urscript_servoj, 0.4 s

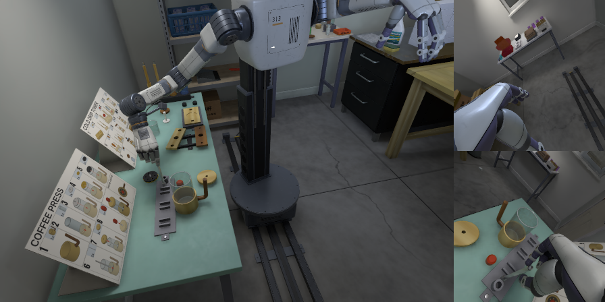R joints -42 27 64 103 75 -72 -46, 200 -611 146, 0 0 -100, 100 0 0, 8, tips 15 30 124, 15 63 125, 6 44 75, -10 40 66, -22 39 59. L joints 105 12 -74 80 66 -97 63, 610 -13 544, 0 0 -100, -100 0 0, 96, tips 15 12 123, 21 -106 124, 4 -106 125, -13 -107 122, -28 -104 102. Torso joints 779. Base. Camera 1015 -647 776, -72 29 -63, 43 90 -8
servoj([-0.7373, 0.4649, 1.1245, 1.7951, 1.3135, -1.2607, -0.8015]) # right
rq_move(233) # right
set_thumb([0.015, 0.030, 0.124]) # right
set_index([0.015, 0.063, 0.125]) # right
set_middle([0.006, 0.044, 0.075]) # right
set_ring([-0.010, 0.040, 0.066]) # right
set_little([-0.022, 0.039, 0.059]) # right
servoj([1.8255, 0.2128, -1.2842, 1.3911, 1.1573, -1.6855, 1.0991]) # left
rq_move(0) # left
set_thumb([0.015, 0.012, 0.123]) # left
set_index([0.021, -0.106, 0.124]) # left
set_middle([0.004, -0.106, 0.125]) # left
set_ring([-0.013, -0.107, 0.122]) # left
set_little([-0.028, -0.104, 0.102]) # left
set_torso([0.779])
set_base([0.000, 0.000, 0.0000])

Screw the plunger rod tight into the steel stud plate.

rq_move(255) # right
set_thumb([0.015, 0.038, 0.124]) # right
set_index([0.017, 0.054, 0.125]) # right
set_middle([0.006, 0.044, 0.074]) # right
set_ring([-0.010, 0.040, 0.067]) # right
set_little([-0.021, 0.039, 0.060]) # right
set_base([0.000, 0.000, -0.0001])
